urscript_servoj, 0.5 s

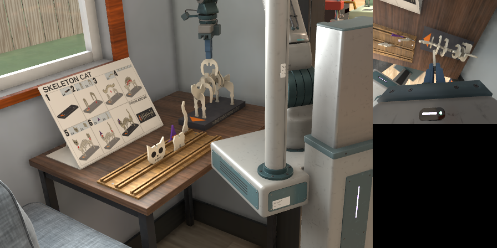R joints 10 21 18 97 -6 63 -42, 557 35 1032, 1 1 -100, 78 -62 0, 5. Torso joints 488. Base. Camera -898 685 1430, 86 -32 -39, -37 -93 -7
servoj([0.1763, 0.3710, 0.3092, 1.6887, -0.1132, 1.0929, -0.7364])
rq_move(244)
set_torso([0.488])
set_base([0.000, 0.000, 0.0000])

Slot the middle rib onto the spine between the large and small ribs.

servoj([0.1414, 0.5123, 0.2181, 1.4890, -0.1121, 1.1398, -0.4701])
rq_move(255)
